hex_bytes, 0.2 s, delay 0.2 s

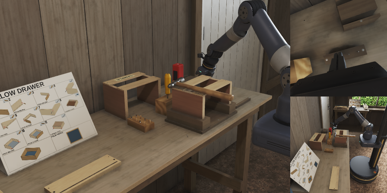R 278 650 1843, -31 91 29, 69 0 73, 2. Base. Camera 714, -1 36 93, 100 3 0

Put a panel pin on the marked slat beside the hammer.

8537946957B87F28A6FFF800800800
